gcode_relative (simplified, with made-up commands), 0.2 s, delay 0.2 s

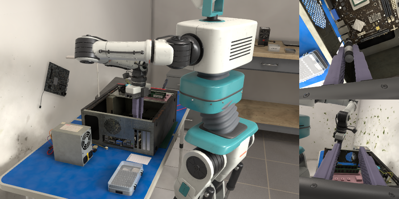R 448 -224 352, -23 97 1, 97 23 0, 42. L 298 187 149, -6 11 -99, 13 -98 -12, 17. Base. Camera -555 1032 739, 63 -68 -38, -73 -68 1

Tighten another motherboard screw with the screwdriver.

T2 G91 G1 X0.0 Y0.0 Z0.0 A0.0 B0.0 C0.0 S0.2
